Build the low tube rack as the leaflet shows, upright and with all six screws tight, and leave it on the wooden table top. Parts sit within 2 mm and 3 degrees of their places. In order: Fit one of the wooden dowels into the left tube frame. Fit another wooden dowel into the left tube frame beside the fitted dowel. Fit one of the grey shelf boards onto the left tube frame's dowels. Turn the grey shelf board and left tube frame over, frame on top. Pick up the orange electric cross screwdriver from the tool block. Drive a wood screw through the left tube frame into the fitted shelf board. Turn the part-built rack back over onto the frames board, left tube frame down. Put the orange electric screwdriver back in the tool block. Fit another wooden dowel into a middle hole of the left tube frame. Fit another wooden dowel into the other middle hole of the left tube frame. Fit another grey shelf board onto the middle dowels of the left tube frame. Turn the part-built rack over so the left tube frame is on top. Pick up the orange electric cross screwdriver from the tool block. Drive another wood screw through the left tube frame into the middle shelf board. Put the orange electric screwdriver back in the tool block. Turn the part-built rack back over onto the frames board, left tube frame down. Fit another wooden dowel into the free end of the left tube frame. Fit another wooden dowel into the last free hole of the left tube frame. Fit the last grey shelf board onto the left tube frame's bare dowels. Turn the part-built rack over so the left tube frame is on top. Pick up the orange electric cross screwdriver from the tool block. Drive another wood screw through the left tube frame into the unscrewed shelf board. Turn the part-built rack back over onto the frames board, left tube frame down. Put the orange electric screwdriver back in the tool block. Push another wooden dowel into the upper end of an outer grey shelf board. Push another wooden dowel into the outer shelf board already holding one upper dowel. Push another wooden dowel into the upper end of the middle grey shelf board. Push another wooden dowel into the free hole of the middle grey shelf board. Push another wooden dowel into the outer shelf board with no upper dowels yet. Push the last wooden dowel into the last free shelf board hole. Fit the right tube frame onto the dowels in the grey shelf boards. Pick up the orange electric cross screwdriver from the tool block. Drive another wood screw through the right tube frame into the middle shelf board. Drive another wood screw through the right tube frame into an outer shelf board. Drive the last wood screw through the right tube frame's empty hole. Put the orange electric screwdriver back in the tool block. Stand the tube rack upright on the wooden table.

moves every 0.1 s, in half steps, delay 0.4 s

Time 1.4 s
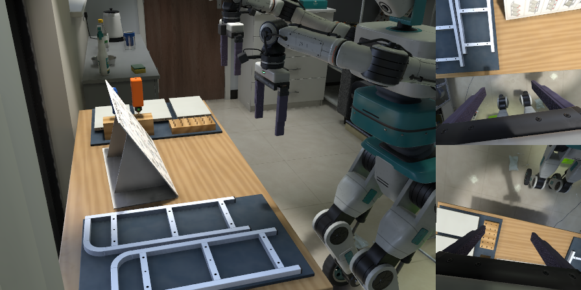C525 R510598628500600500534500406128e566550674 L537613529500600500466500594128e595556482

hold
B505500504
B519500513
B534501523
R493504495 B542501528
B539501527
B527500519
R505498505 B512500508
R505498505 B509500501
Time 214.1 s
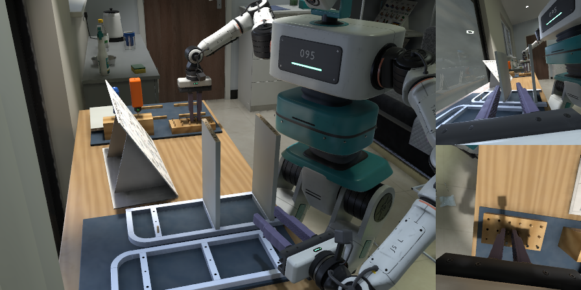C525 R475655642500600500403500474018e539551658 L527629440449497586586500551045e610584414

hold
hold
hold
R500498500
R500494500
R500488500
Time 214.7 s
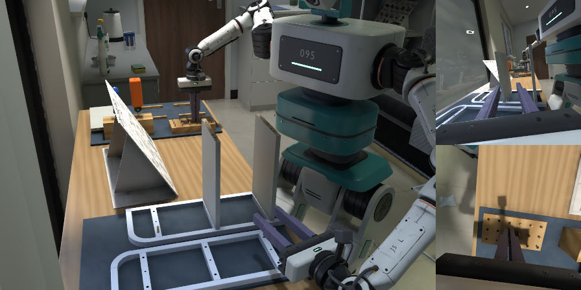C525 R475655642500600500403500474004e539551658 L527629440449496586586500551045e610584414

R500476500
R500466500
R501460494498498500500e514494499
R499458484e511494498
R493456460498494498500e496492499
R490454435496490497500e484496501
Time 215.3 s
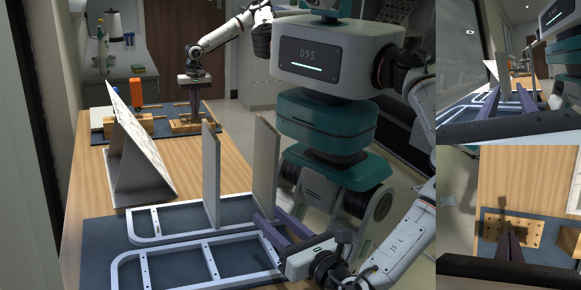C525 R475651642500600500403500474004e540550657 L527629440449496586586500551045e610584414

R488454412494488497500e469496500
R487456398494486497500e455498500
R488458390494484499500e451508501
R490460388492482500500
R490462388490482500500
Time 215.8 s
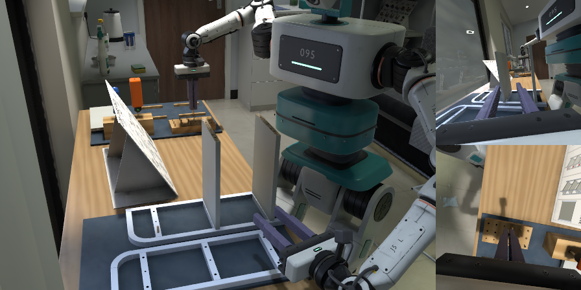C525 R473638631501600498405500469004e541548657 L527629440449496586586500551045e610584414

R493466387490482500500
R493468387492482500500
R495470385492484500500
R497472384492484500500
R497474385492486500500
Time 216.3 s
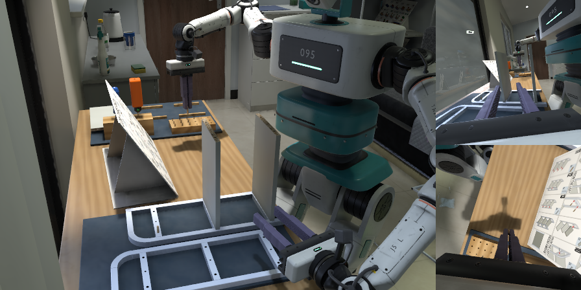C525 R471627600502600492411498454004e526549656 L527629440449496586586500551045e610584415

R497478385492488500500
R497480384492488500500
R498484382494488501500
R498486382496490499500
R499490384498494500500e414524394
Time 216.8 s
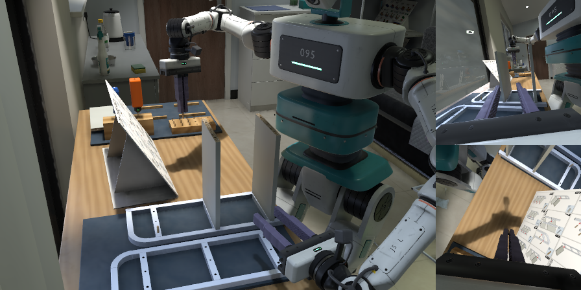C525 R470619568503599486419494441004e500555648 L527629440449497586586500551045e610584414

R499496384500496500500e427516389
R497500384500498498500e439518379
R497508385503500496500
R495516387505506497500
R492524389507510497500
